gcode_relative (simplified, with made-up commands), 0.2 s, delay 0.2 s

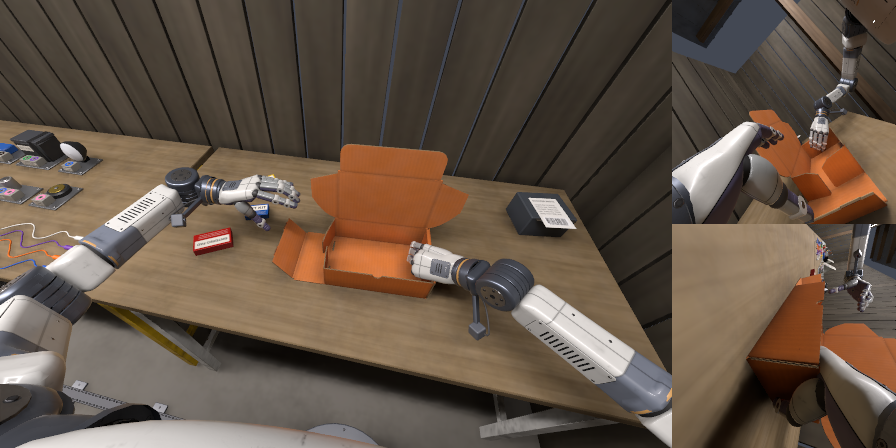R 536 -140 22, 69 -2 -72, 4 100 0, 5, tips 13 32 124, 21 51 125, 4 52 125, -12 56 121, -28 77 109. L 533 222 142, 5 -74 -67, -4 67 -74, 96, tips 20 12 123, 21 -106 124, 4 -107 125, -13 -107 122, -29 -106 101. Base. Camera 126 14 591, 66 11 -74, 17 -99 0

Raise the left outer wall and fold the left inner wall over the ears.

T1 G91 G1 X0.0 Y0.0 Z0.0 A0.0 B0.0 C0.0 S0.3
T2 G91 G1 X-0.7 Y2.5 Z-22.1 A0.0 B-0.1 C0.5 S96.0
